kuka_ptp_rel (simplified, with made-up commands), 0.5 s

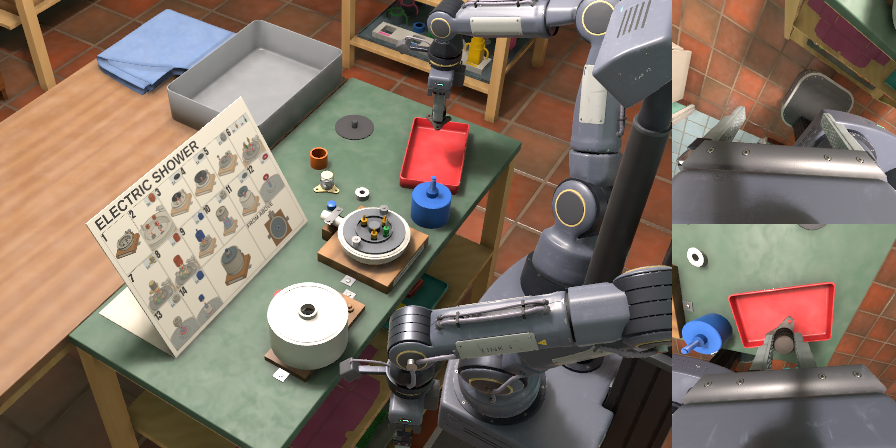R joints 24 17 20 91 -27 73 -16, 448 -333 140, 0 0 -100, 33 -94 -1, 29. L joints 17 -37 -20 135 -30 70 -2, 129 370 113, 0 0 -100, 42 -91 0, 110. Torso joints 416. Base. Camera -177 1031 1277, 39 -59 -71, -84 -55 0

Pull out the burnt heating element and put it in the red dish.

R: PTP_REL {A1 5.28, A2 4.99, A3 -3.47, A4 -0.79, A5 -0.83, A6 -6.75, A7 -5.58}
R: GRIP(0.0)
